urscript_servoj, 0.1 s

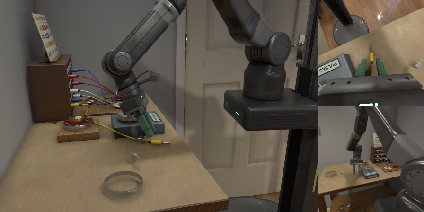R joints -25 57 75 16 69 -152, 497 203 44, -42 9 -90, 20 98 1, 30. Torso joints 484. Base. Camera 529 975 363, -7 -95 -30, -100 8 -1
servoj([-0.4445, 0.9989, 1.3086, 0.2815, 1.2029, -2.6507])
rq_move(186)
set_torso([0.484])
set_base([0.000, 0.000, 0.0000])

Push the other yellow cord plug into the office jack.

servoj([-0.4539, 1.0217, 1.3292, 0.2909, 1.1571, -2.6564])
